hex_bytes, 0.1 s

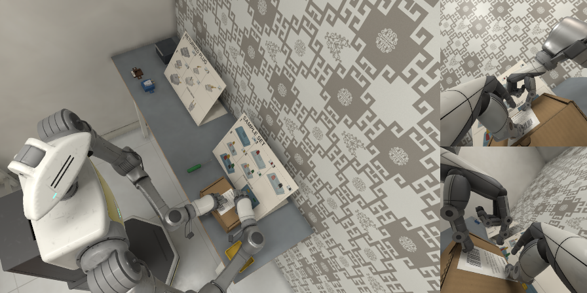R 177 1280 428, -14 73 66, -15 -68 72, 12, tips 16 32 133, 16 74 135, 7 47 80, -11 44 72. L 114 1271 389, 59 74 32, -65 67 -36, 24, tips 14 -20 135, 16 -74 136, 7 -47 80, -11 -44 71. Base. Camera 1386, 7 88 47, 100 -8 0

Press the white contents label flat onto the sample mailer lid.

80984B7948077FE80D6787F97D37F77FF8298028008008008008008007DE7B676280080080076E7FA8397F38027D5802800800800800800800800800800
